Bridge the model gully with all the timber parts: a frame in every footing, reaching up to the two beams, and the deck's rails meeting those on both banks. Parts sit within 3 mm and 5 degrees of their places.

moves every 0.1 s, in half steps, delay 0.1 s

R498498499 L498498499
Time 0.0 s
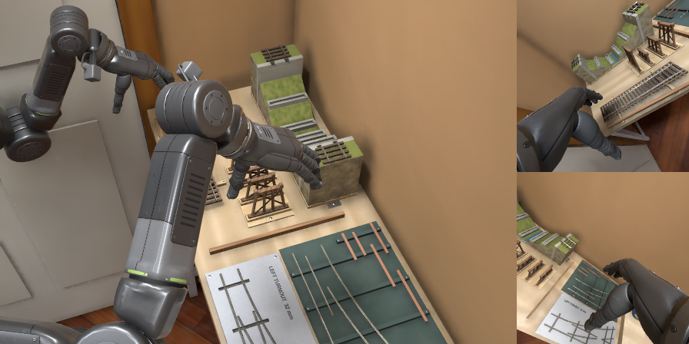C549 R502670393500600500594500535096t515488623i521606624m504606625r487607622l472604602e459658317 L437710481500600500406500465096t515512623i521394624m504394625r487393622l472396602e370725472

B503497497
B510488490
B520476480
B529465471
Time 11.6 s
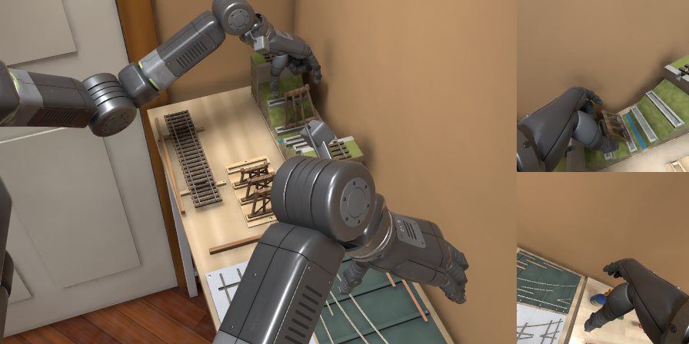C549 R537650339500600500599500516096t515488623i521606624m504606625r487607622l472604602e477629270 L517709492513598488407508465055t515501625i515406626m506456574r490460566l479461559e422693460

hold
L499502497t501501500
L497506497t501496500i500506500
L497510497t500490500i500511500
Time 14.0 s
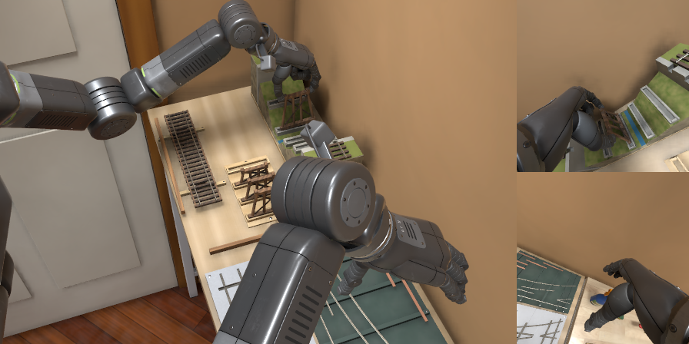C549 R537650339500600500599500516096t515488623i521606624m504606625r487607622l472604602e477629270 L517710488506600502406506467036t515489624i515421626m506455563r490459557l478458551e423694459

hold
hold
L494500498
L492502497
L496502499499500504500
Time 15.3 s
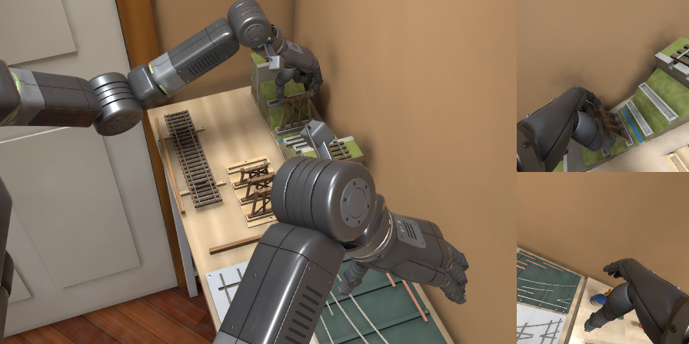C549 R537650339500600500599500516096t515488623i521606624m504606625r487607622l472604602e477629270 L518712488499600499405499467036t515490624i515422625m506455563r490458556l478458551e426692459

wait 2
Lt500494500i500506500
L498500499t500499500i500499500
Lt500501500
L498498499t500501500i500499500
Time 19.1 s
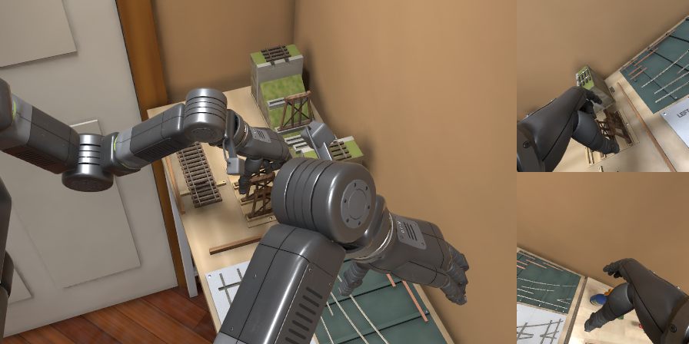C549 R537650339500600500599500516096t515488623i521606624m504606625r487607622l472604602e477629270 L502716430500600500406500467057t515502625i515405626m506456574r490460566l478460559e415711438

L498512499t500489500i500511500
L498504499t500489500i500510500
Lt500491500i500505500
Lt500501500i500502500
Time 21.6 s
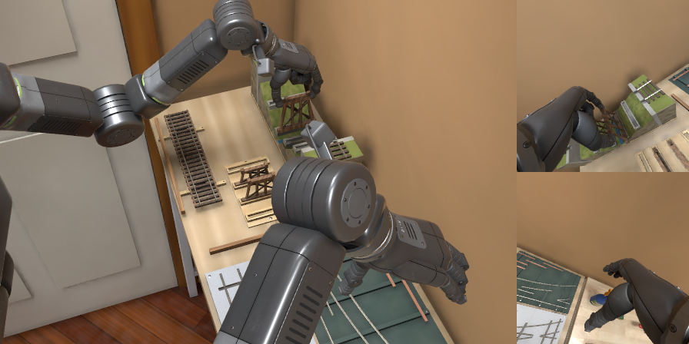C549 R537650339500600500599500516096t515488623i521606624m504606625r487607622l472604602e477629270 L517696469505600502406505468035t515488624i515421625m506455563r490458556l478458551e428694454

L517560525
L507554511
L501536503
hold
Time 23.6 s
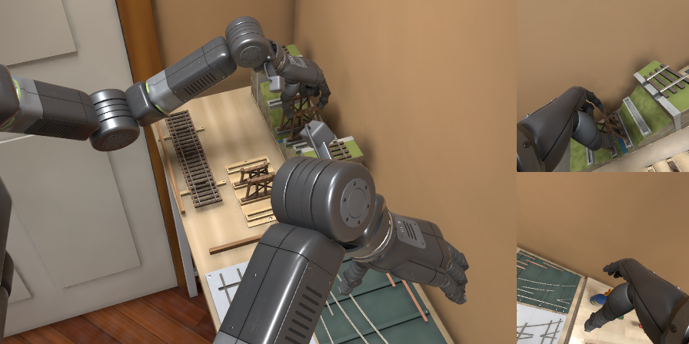C549 R537650339500600500599500516096t515488623i521606624m504606625r487607622l472604602e477629270 L521710475507600502406508467035t515488624i515421625m506455563r490457556l478458551e425697453

hold
hold
L496500499499500502500
L496502499499500504500
L499502497497500508500
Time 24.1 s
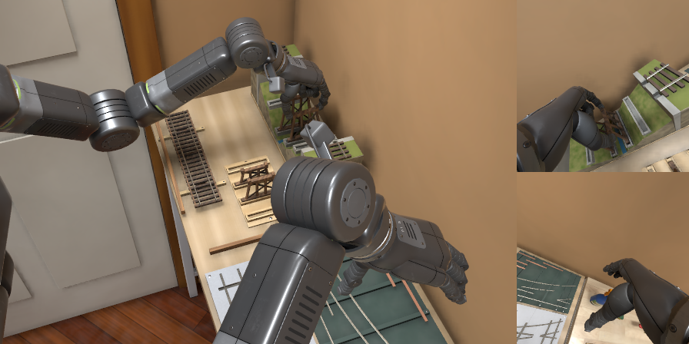C549 R537650339500600500599500516096t515488623i521606624m504606625r487607622l472604602e477629270 L521711475506600502406507467035t515488624i515421625m506455563r490457556l478458551e425697453

L503502499497500508500
L504502499497500509500
L506504502499500508500
L504502501500500506500
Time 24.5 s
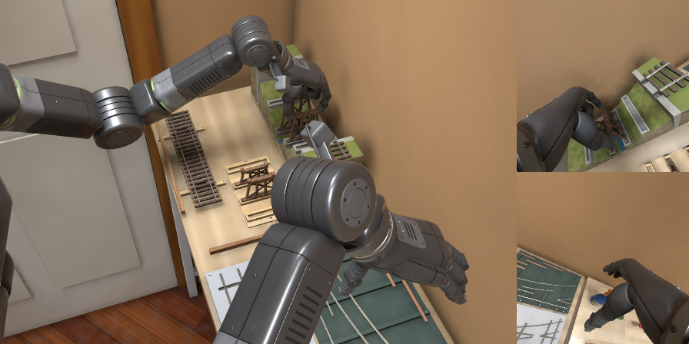C549 R537650339500600500599500516096t515488623i521606624m504606625r487607622l472604602e477629270 L521712475501600500406501467035t515488624i515421625m506455563r490457556l478458551e427695453

L503502499
L501500498499500502500
hold
hold
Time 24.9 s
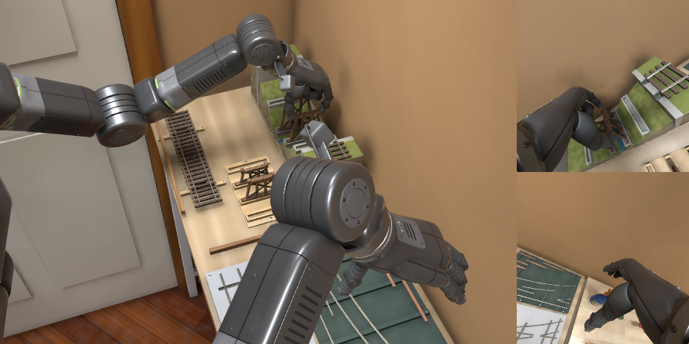C549 R537650339500600500599500516096t515488623i521606624m504606625r487607622l472604602e477629270 L522712475499600500406499467035t515488624i515421625m506455563r490457556l478458551e429694453

L498498499t501486499i501514499
Lt500495500i500505500
Lt500501500i500499500
L498494499t500501500i500499500
L498480499t500501500i500498500
L498462499t500502500i500498500
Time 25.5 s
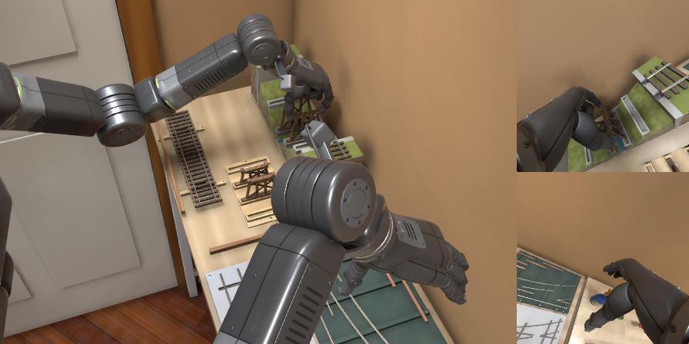C549 R537650339500600500599500516096t515488623i521606624m504606625r487607622l472604602e477629270 L522712475498600500406499467039t515491625i515419625m506455563r490457556l478458551e429694453

L492448493t500505500i500494500m500501502r500501501l500501501
L485448482t500510500i500489500m500501505r500501502l500501504
L474466464t500513500i500485500m500502507r500502506l500501503
L463488447i500488500m500501507r500501504l501501506
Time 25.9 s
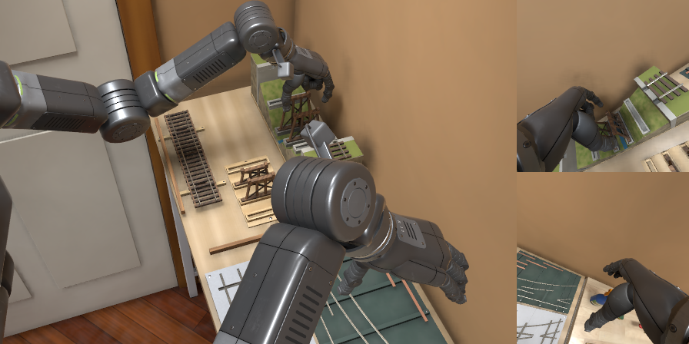C549 R537650339500600500599500516096t515488623i521606624m504606625r487607622l472604602e477629270 L521703473499600500406499467050t515498625i515410626m506456566r490458558l478460553e431692454

L451512432500500500500m500500506r500503504l501501504
L446526424i500499500r500502503l501501504
L441538418r500501503
L440544416
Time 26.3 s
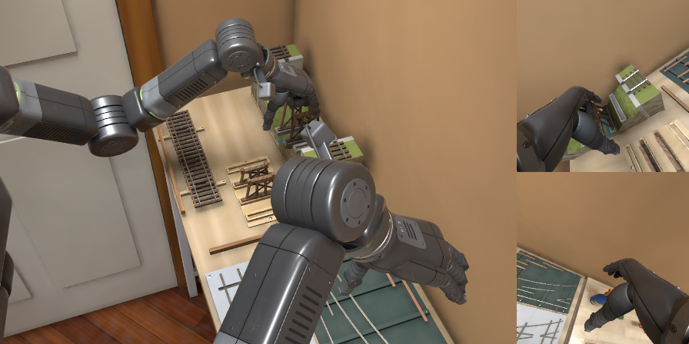C549 R537650339500600500599500516096t515488623i521606624m504606625r487607622l472604602e477629270 L512706461499600500406499466062t515506625i515401626m506457573r490461563l479461559e425699451

L439550413m500500501
L442548417501502498500r500499501
L451540432
L465526454r500499501
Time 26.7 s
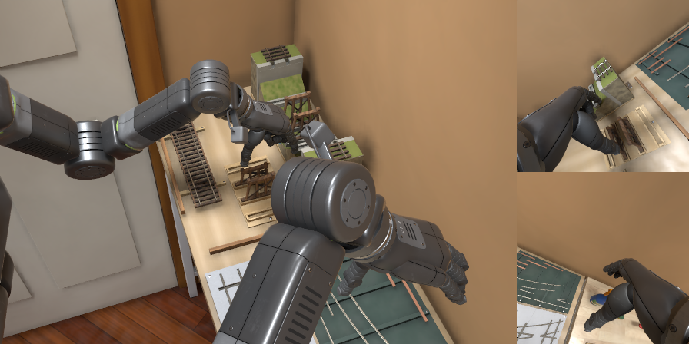C549 R537650339500600500599500516096t515488623i521606624m504606625r487607622l472604602e477629270 L501715445500600501406500467062t515506625i515401626m506457574r490460565l479461559e414708445

L481512476
L492504491r500500501
hold
hold
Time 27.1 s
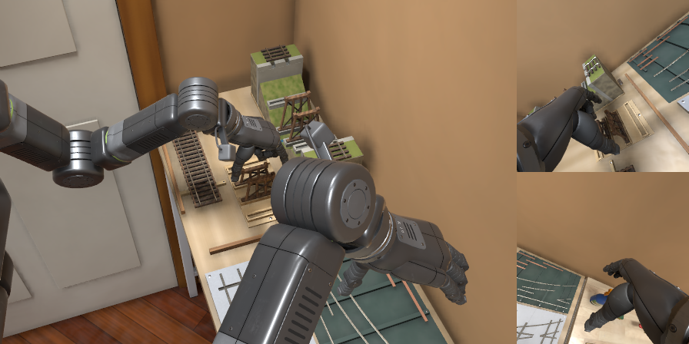C549 R537650339500600500599500516096t515488623i521606624m504606625r487607622l472604602e477629270 L498718440500600501406500467062t515506625i515401626m506457574r490460566l479461559e409712442

hold
hold
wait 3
L497510501t500495500i500505500
L497520501498498499500t500489500i500511500
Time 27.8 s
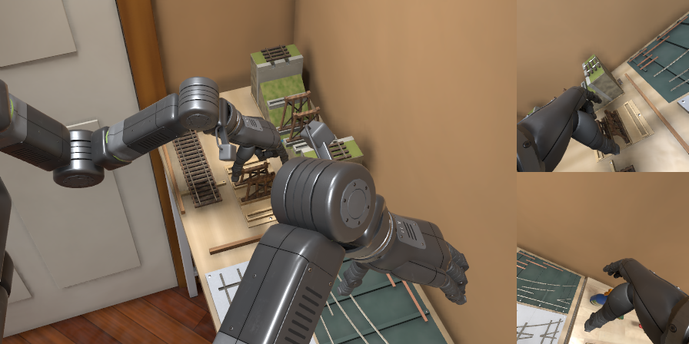C549 R537650339500600500599500516096t515488623i521606624m504606625r487607622l472604602e477629270 L498718440500600501405500467062t515506625i515401626m506457574r490460566l479461559e409712442

L497526501t500489500i500511500
L498520499t500490500i500510500
L498512499t500490500i500510500
Lt500490500i500510500
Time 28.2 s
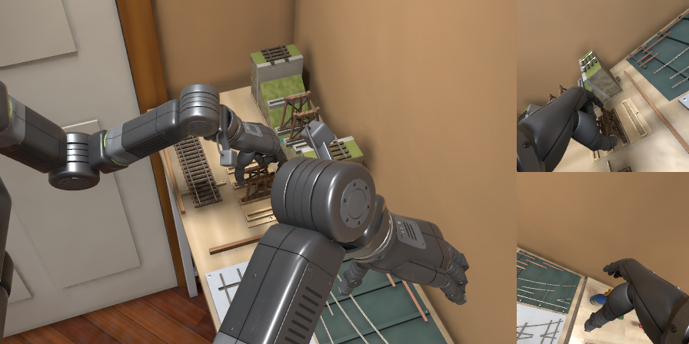C549 R537650339500600500599500516096t515488623i521606624m504606625r487607622l472604602e477629270 L498723441500600500406500466041t515492625i515416626m506457574r490460566l479461559e407713441

Lt500501500i500500499
Lt501497500i501503500m500500499r500500499l500500499
Lt501492499i501508499m500500497r500500497l500500497
Lt501491499i501509499l501500497
Lt500489499i500512499m500500497r500500497
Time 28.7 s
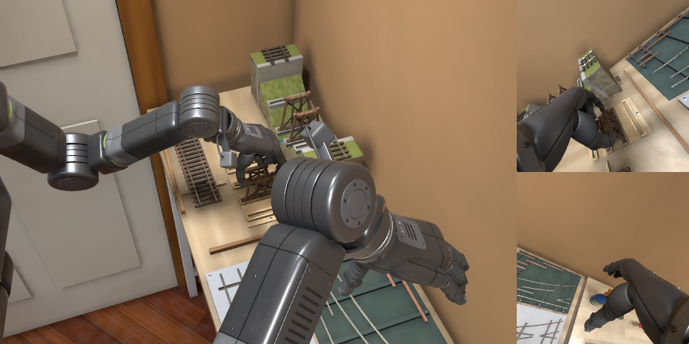C549 R537650339500600500599500516096t515488623i521606624m504606625r487607622l472604602e477629270 L498723441500600500406500467036t515489625i515419626m506457573r490460565l479461558e407713441

Lt500488499m500500497r500500497l501499498
Li501511499m500500497l501499498
L498490499t501483498i502516498m500500497r500500497l500500498
L499476502t501482498i502518498m500500497l500500498
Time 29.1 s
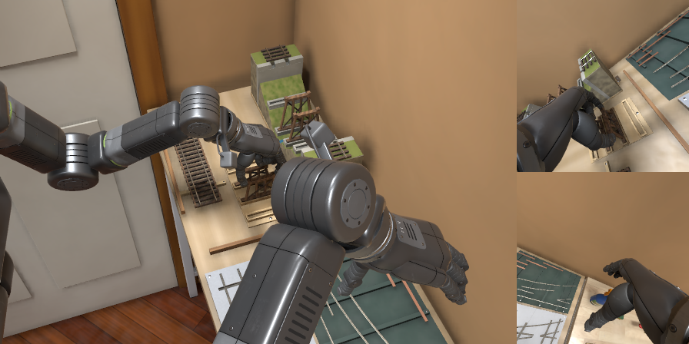C549 R537650339500600500599500516096t515488623i521606624m504606625r487607622l472604602e477629270 L498723441500600500406500467035t515488624i515420625m506457569r490460561l479460555e407713441

L502454511t501481497i502519497m500500497r500499497l500500498
L506430525m500500497l500499498
L509410541501500498500m500500497
L510400552m500499498r499499498l500499499
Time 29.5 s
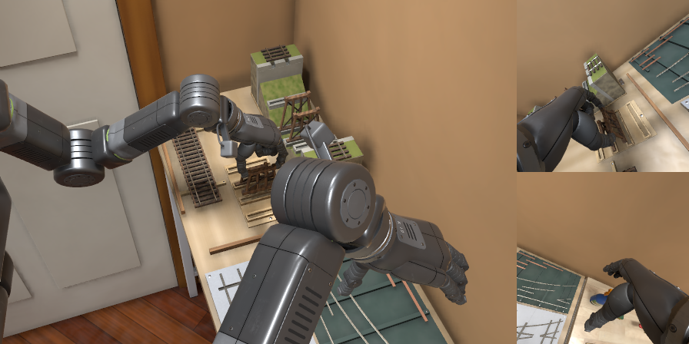C549 R537650339500600500599500516096t515488623i521606624m504606625r487607622l472604602e477629270 L499716443500600500406500466034t515488624i515420626m506456565r490459558l479460552e410711443

L511396561501500498500l500499499
L509400566501500498500
L506414574501500496500m500499499r500498499
L500436578
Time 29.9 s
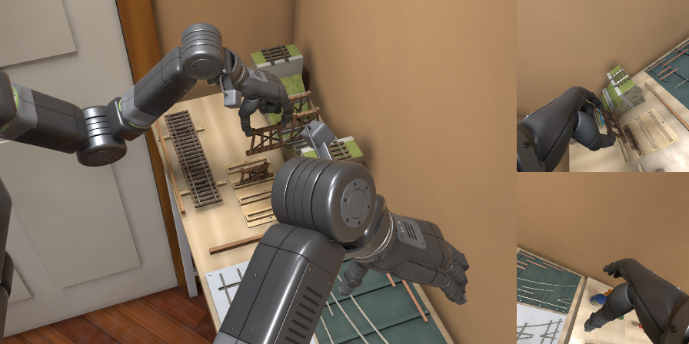C549 R537650339500600500599500516096t515488623i521606624m504606625r487607622l472604602e477629270 L501697454502600500406502467035t515488624i516420626m506456563r490459556l478459551e420702450

L496464585
L495490594501500498500
L503506601501500496500
L516512601
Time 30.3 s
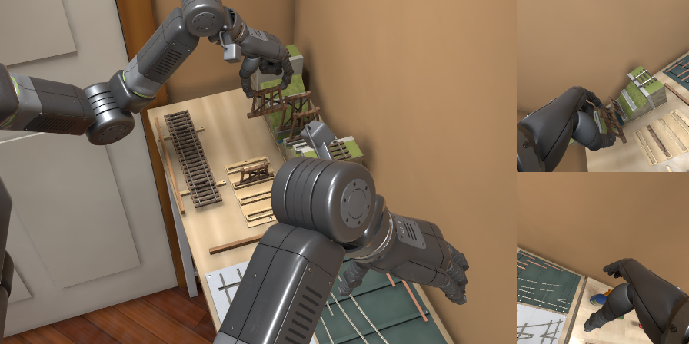C549 R537650339500600500599500516096t515488623i521606624m504606625r487607622l472604602e477629270 L501689470503600500406503467035t515488624i516420626m506455562r490457556l478459551e422696458

L527510594503500497500
L535510582503500497500
L537516570
L534528560501498496500
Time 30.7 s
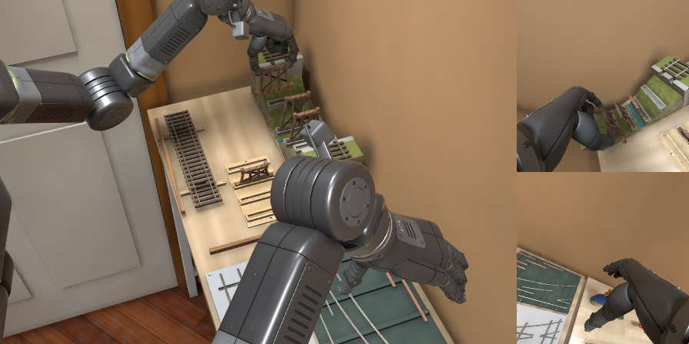C549 R537650340500600500599500516096t515488623i521606624m504606625r487607622l472604602e477629270 L506692489504600501406505467035t515488624i516420626m506455562r490457556l478459551e421691463

L527544550
L521562537
L514566522
L506558508503500499500
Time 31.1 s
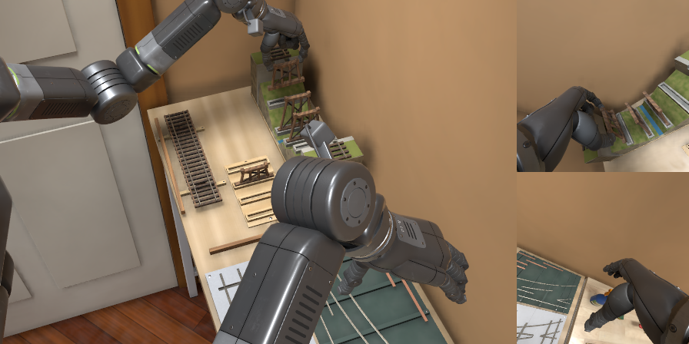C549 R537650339500600500599500516096t515488623i521606624m504606625r487607622l472604602e477629270 L511700499506600501406506466035t515488624i516420626m506455562r490457556l478459551e423689464

L500534500
L499514497
L499500497501500498500
hold
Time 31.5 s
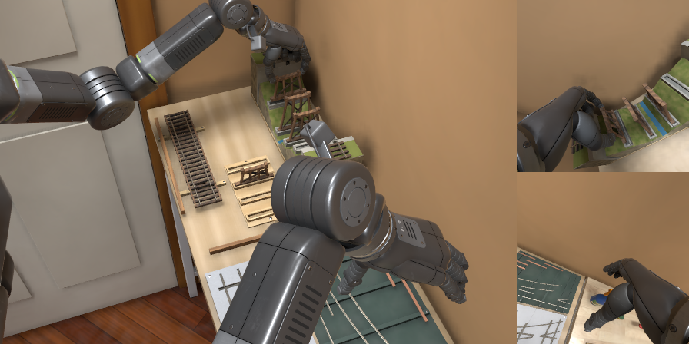C549 R537650339500600500599500516096t515488623i521606624m504606625r487607622l472604602e477629270 L512708501506600502406507466035t515488624i516420626m506455562r490457556l478459551e421691463

hold
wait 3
L499496496
hold
hold
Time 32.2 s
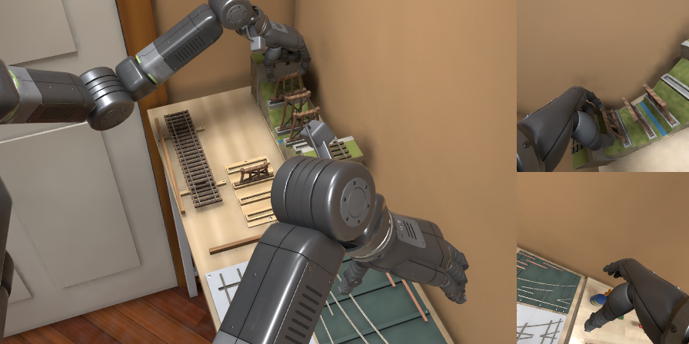C549 R537650339500600500599500516096t515488623i521606624m504606625r487607622l472604602e477629270 L512708501507600502406507466035t515488624i516420626m506455562r490457556l478459551e421692463

hold
L496500499
L496504499501498498500
L496508499
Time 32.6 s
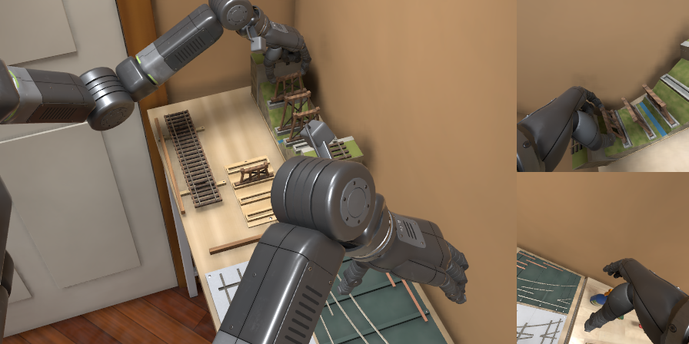C549 R537650339500600500599500516096t515488623i521606624m504606625r487607622l472604602e477629270 L513709501507600502406507466035t515488624i516420626m506455562r490457556l478459551e421692463

L497506497
hold
L499498497
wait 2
L496498499
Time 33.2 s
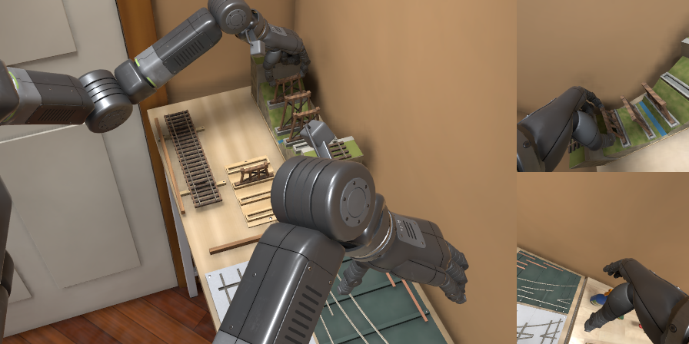C549 R537650339500600500599500516096t515488623i521606624m504606625r487607622l472604602e477629270 L512710501507600502406508466035t515488624i516420626m506455562r490457556l478459551e420693462

L494502498499502502500
L496504499498502506500
L501504498497500508500
L504502499497500509500
L504502499497500508500
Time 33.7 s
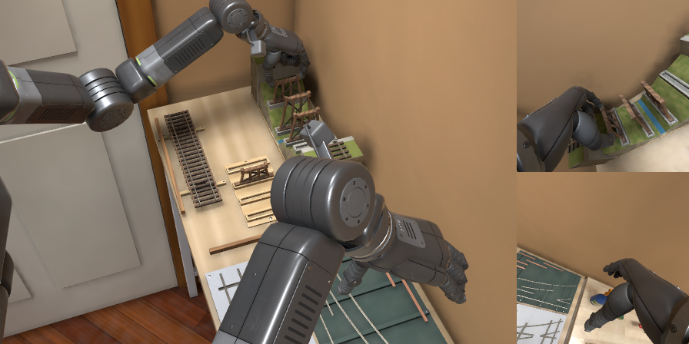C549 R537650339500600500599500516096t515488623i521606624m504606625r487607622l472604602e477629270 L512711501505600501406505466035t515488624i516420626m506455562r490457556l478459551e421692462

L503502499500500506500
L501500498501500504500
L501498498499500502500
hold
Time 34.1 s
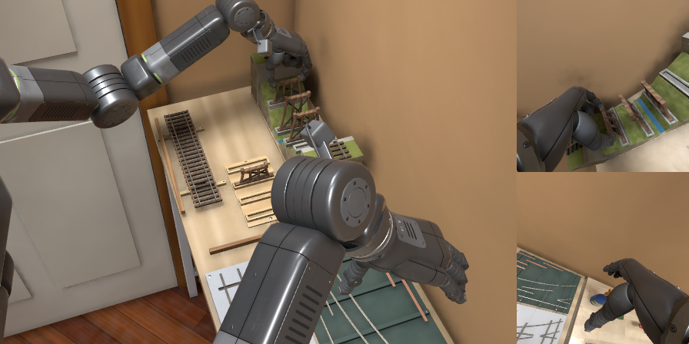C549 R537650339500600500599500516096t515488623i521606624m504606625r487607622l472604602e477629270 L513712501500600500406500466035t515488624i516421626m506455562r490457556l478459551e424690463

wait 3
L498500499t502486499i501514498
Lt500495500i500505500
Lt500501500i500499500
L499498497t500501500
L499484497t500501500i500498500
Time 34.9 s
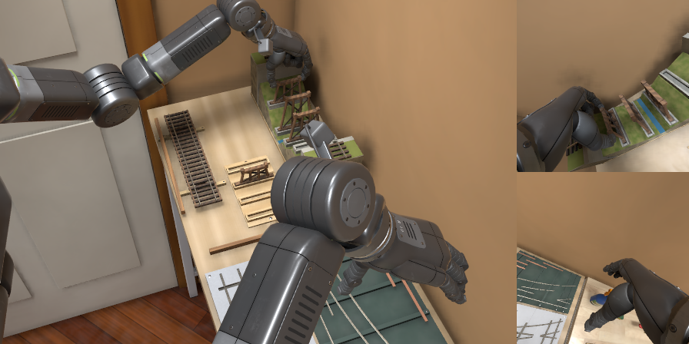C549 R537650339500600500599500516096t515488623i521606624m504606625r487607622l472604602e477629270 L513712501500600500406500466037t515489624i515420626m506455562r490457556l478459551e424690463

L497466497t500502500i500498500
L495452490t500505500i500494500m500501502r500501501l500501501
L491450478t500510500i500489500m500501505r500501502l501502503
L484452461t500513500i500486500m500500506r500502506l501502505
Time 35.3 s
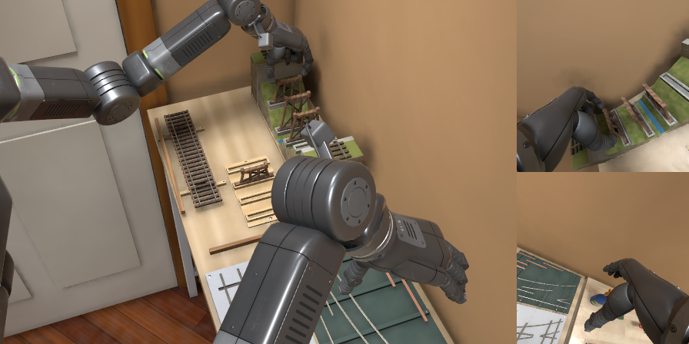C549 R537650340500600500599500516096t515488623i521606624m504606625r487607622l472604602e477629270 L513708500500600500406500466042t515492624i515416626m506455563r490457556l478459551e425688463

L477458445t500510500i500489500m500500506r500501504
L472472433m500500506
L470486426m500501505r500502503l500500502
L469500419r500502503
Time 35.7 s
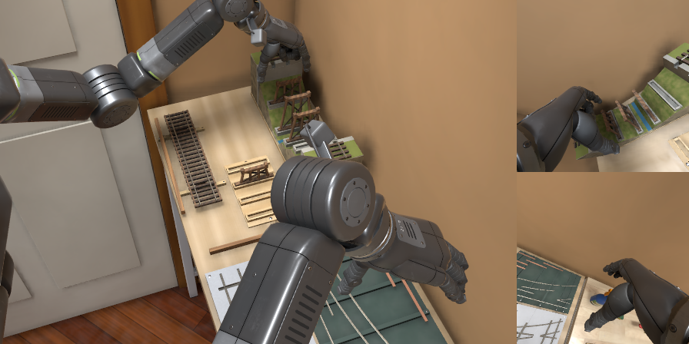C549 R537650339500600500599500516096t515488623i521606624m504606625r487607622l472604602e477629270 L509700492500600500406500466062t515505624i515401626m506456571r490459561l479461556e423691462

L467514412r500501503l500500502
L464528407500502500500l500500502e471550460
L461536404r500499501
L460546402r500499501
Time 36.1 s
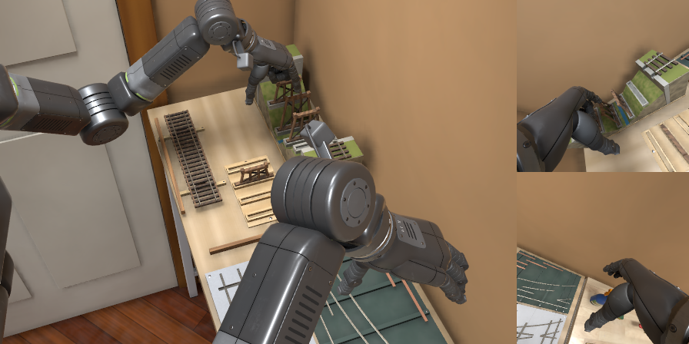C549 R537650339500600500599500516096t515488623i521606624m504606625r487607622l472604602e477629270 L504703476500600500406500466062t515506624i515401626m506457574r490461564l478461558e418699457

L463552405r500499501
L467560412
L470564426
L479558450
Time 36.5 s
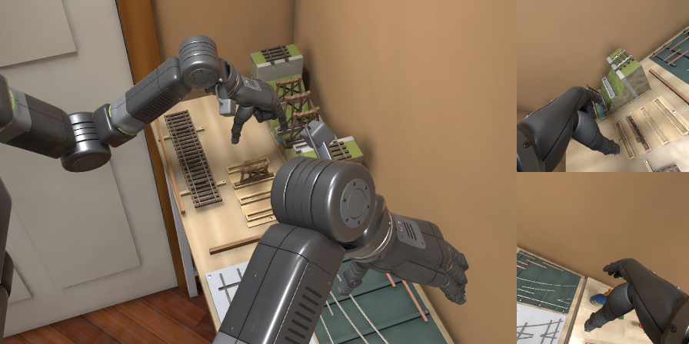C549 R537650339500600500599500516096t515488623i521606624m504606625r487607622l472604602e477629270 L497713457500600500406501467062t515506624i515401626m506457574r490460566l478461559e409709448

L488548475
L494526492
L499510497
hold
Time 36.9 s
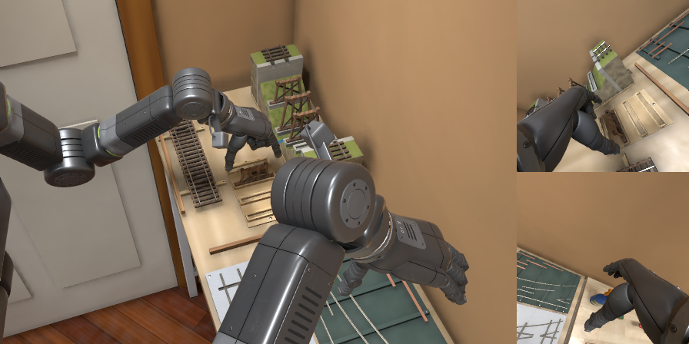C549 R537650339500600500599500516096t515488623i521606624m504606625r487607622l472604602e477629270 L494722451500600500406500467062t515506624i515401626m506457574r490460566l478461559e403713443

hold
hold
hold
hold
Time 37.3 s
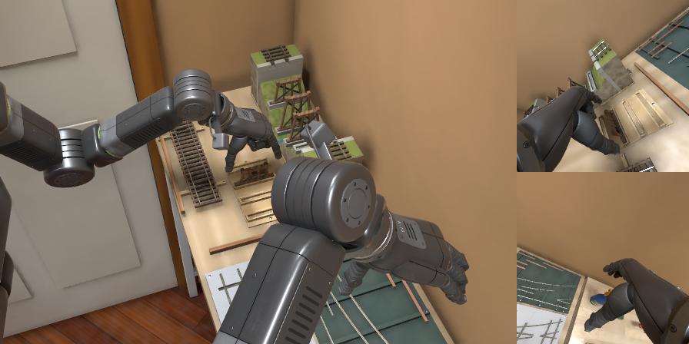C549 R537650339500600500599500516096t515488623i521606624m504606625r487607622l472604602e477630270 L494723451500600500406500467062t515506624i515401626m506457574r490460566l478461559e403713443

L497498501
hold
L497498501
hold
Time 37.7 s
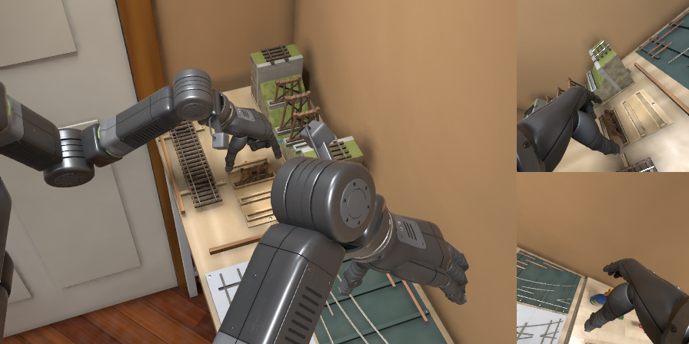C549 R537650339500600500599500516096t515488623i521606624m504606625r487607622l472604602e477630270 L494723451500600500406500467062t515506624i515401626m506457574r490460566l478461559e403713443

hold
L498510499t500494500i500505500
L498520499500502500500t500489500i500510500
L498526499t500489500i500510500
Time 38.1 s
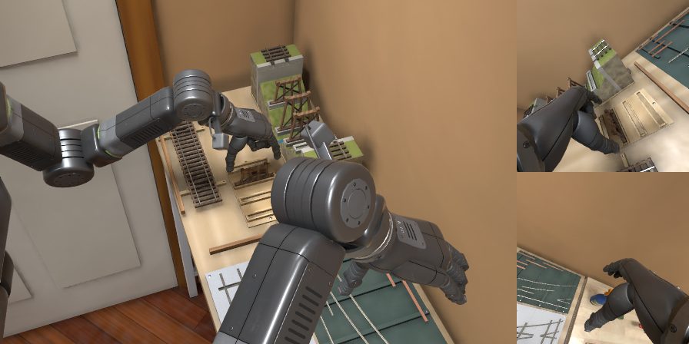C549 R537650339500600500599500516096t515488623i521606624m504606625r487607622l472604602e477629270 L494724451500600500406500467056t515502625i515405626m506457574r490460566l478461559e403713443

L498520499t500489500i500509500
L498512499t500489500i500510500
L498504499t500490500i500510500
Lt500500499i500500499
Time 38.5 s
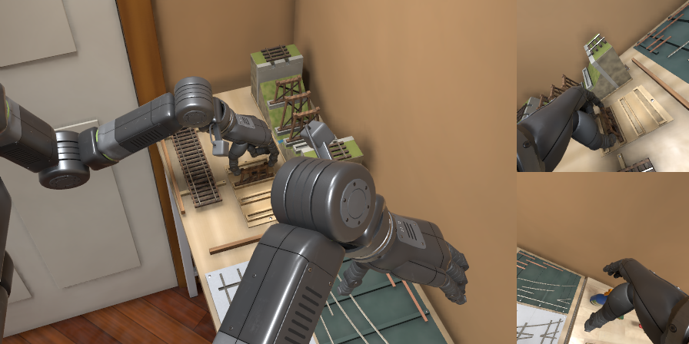C549 R537650339500600500599500516096t515488623i521606624m504606625r487607622l472604602e477630270 L494727451500600500405500468036t515488625i515417626m506457574r490460566l478461559e401714443

Lt500497500i500503500m500500499r500500499l501500499
Lt501492499i501507499m500500497r500500497l501500497
Lt501491500i501509500
Lt501488499i501511499m500500497r500500497l501500497
Lt500488499i500511499m500500497r500500497
Lm500500497l500499498
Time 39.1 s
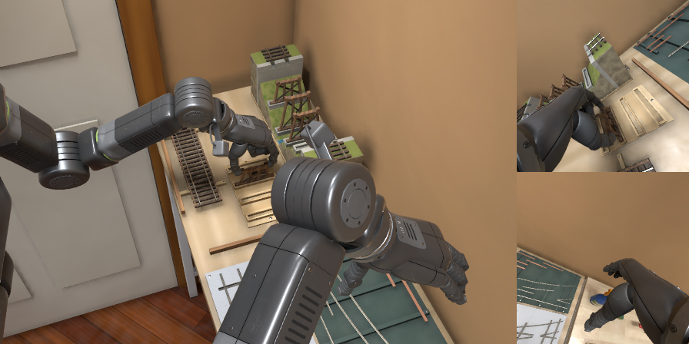C549 R537650339500600500599500516096t515488623i521606624m504606625r487607622l472604602e477630270 L494728451500600500405500468034t515487624i516418626m506456571r490460563l479461556e401714443

L498490499t501484498i501516498m500500497r500500497l500500498
L500478500t501482498i502518498m500500497l500500498
L506454502t501481497m500500497r500499497l500499498
L517430506501500498500m500500497
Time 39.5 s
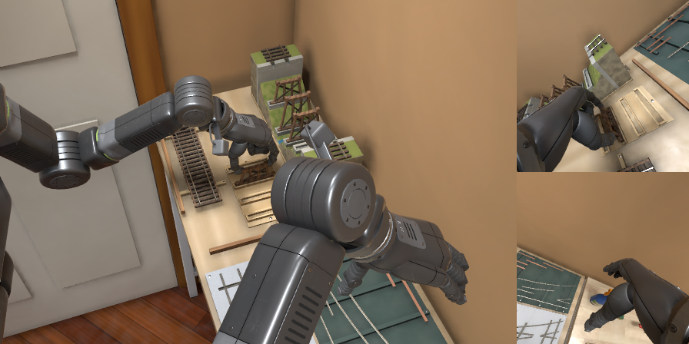C549 R537650339500600500599500516096t515488623i521606624m504606625r487607622l472604602e477630270 L494726451500600500405500468034t515486624i515419625m506456567r490460559l479461553e401713443

L528410510m500499498l500499499
L539400516501500496500i501519497m500499498r499499499l500499499
L553400518501500496500
L566408523502500494500
